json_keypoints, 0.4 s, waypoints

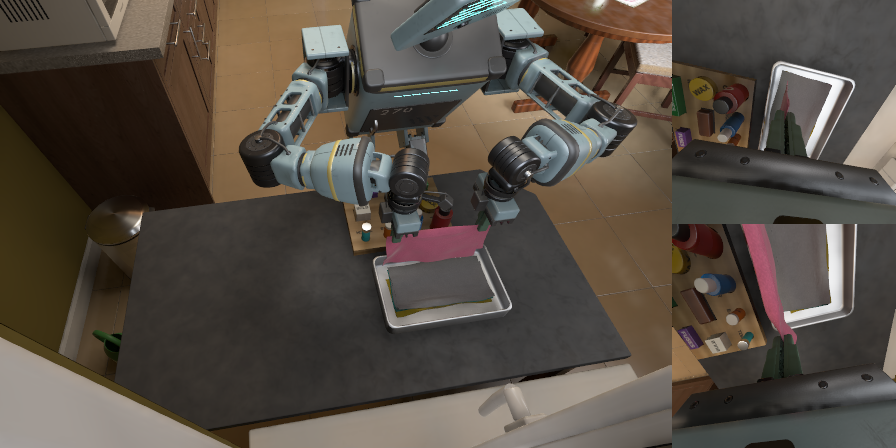R 518 -149 186, 0 -1 -100, 100 0 0, 3. L 519 56 186, 0 0 -100, 100 0 0, 3. Base. Camera 987 -350 925, -58 8 -81, 15 99 -1
{"right": {"points": [517.7, -148.5, 306.0, 506.8, -149.3, 186.0, 529.4, -149.4, 186.1]}, "left": {"points": [518.3, 55.6, 305.6, 529.9, 56.0, 185.6, 507.4, 56.0, 185.5]}, "base": [0.0, 0.0, 0.000]}

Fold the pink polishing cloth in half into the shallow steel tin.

{"right": {"points": [513.9, -143.5, 297.2, 502.7, -144.3, 177.1, 526.1, -144.4, 177.2]}, "left": {"points": [513.4, 60.6, 296.8, 525.4, 61.0, 176.8, 502.2, 60.9, 176.7]}, "base": [0.0, -0.1, 0.000]}
